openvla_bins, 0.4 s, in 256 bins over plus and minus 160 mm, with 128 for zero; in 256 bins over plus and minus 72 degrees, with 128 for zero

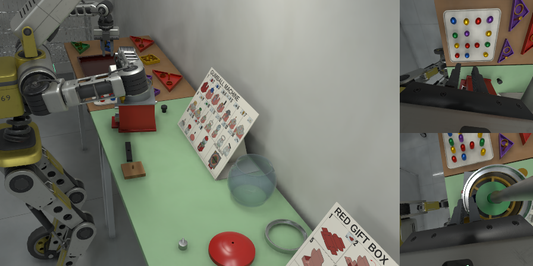R -329 -202 1799, -25 46 85, 91 -18 37, 12. L -427 -372 1992, -5 84 54, 99 -3 13, 26. Base. Camera 1024, 5 -84 -54

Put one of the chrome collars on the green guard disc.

128 134 132 128 128 128 1 128 128 128 128 128 128 61 128 128 128
